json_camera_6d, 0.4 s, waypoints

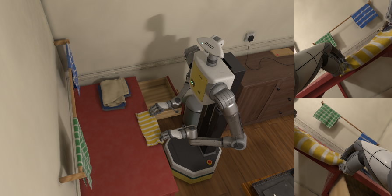R 46 137 1943, -71 65 28, -60 -34 -73, 7, tips 17 42 132, 24 63 134, 7 66 134, -11 66 132. L 116 309 1793, -78 52 35, 60 45 66, 2, tips 19 -49 128, 24 -64 133, 7 -70 133, -11 -70 132. Base. Camera 2328, 0 -68 -74
{"right": {"position": [0.046, 0.137, 1.943], "rotation": [0.377, 0.683, -0.626, -0.596, -0.339, -0.728], "gripper": 0.007, "thumb": [0.017, 0.042, 0.132], "index": [0.024, 0.063, 0.134], "middle": [0.007, 0.066, 0.134], "ring": [-0.011, 0.066, 0.132]}, "left": {"position": [0.116, 0.309, 1.793], "rotation": [-0.186, -0.725, 0.664, 0.603, 0.449, 0.659], "gripper": 0.002, "thumb": [0.019, -0.049, 0.128], "index": [0.024, -0.064, 0.133], "middle": [0.007, -0.070, 0.133], "ring": [-0.011, -0.070, 0.132]}, "base": [0.000, 0.000, 0.000]}

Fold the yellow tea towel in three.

{"right": {"position": [0.042, 0.130, 1.936], "rotation": [0.376, 0.682, -0.627, -0.596, -0.340, -0.728], "gripper": 0.000, "thumb": [0.020, 0.067, 0.121], "index": [0.022, 0.046, 0.128], "middle": [0.006, 0.055, 0.132], "ring": [-0.011, 0.061, 0.132]}, "left": {"position": [0.115, 0.310, 1.795], "rotation": [-0.184, -0.724, 0.665, 0.608, 0.448, 0.656], "gripper": 0.000, "thumb": [0.019, -0.061, 0.123], "index": [0.023, -0.051, 0.129], "middle": [0.007, -0.064, 0.132], "ring": [-0.011, -0.065, 0.132]}, "base": [0.000, 0.000, 0.000]}
